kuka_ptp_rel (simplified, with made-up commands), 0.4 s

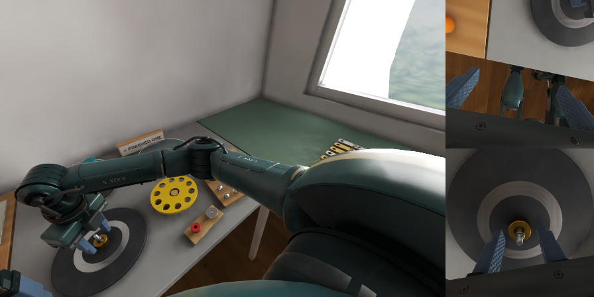R joints 72 2 -79 77 -110 95 30, 456 58 43, 0 1 -100, 68 -74 0, 44. L joints 108 51 -94 135 -75 89 -96, 300 159 178, -1 0 -100, 0 -100 0, 110. Torso joints 348. Base. Head -41 38. Camera 95 -56 489, 60 -52 -61, -65 -76 0

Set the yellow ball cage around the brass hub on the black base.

R: PTP_REL {A1 2.95, A2 3.27, A3 3.22, A4 3.08, A5 2.74, A6 3.94, A7 5.17}
R: GRIP(84.5)
L: PTP_REL {A1 -1.26, A2 -4.06, A3 -0.21, A4 -1.80, A5 -1.22, A6 -0.97, A7 0.37}
L: GRIP(89.5)
